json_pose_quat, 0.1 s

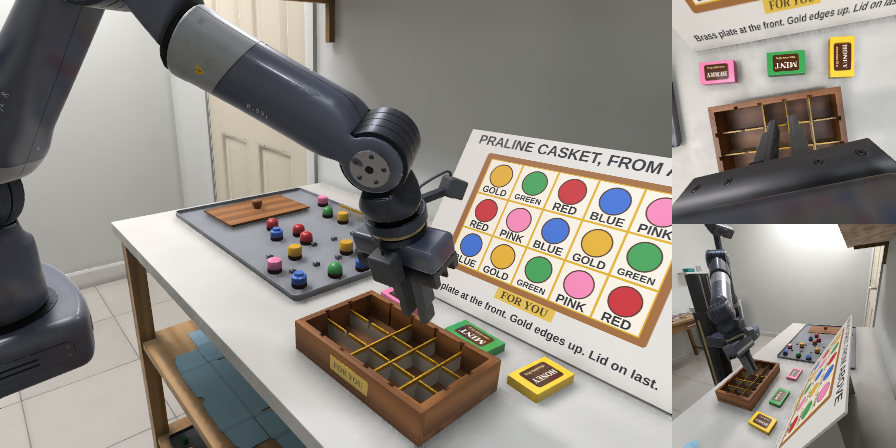R 445 -446 91, 35 -2 -94, 5 -100 3, 16. Base. Camera 9 -754 393, 65 68 -34, 72 -69 1
{"arm": {"position": [0.445, -0.446, 0.091], "rotation": [0.013, 0.984, 0.025, 0.176], "gripper": 0.016}, "base": [0.000, 0.000, 0.000]}

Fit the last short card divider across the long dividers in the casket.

{"arm": {"position": [0.478, -0.403, 0.091], "rotation": [0.018, 0.979, 0.097, 0.180], "gripper": 0.017}}
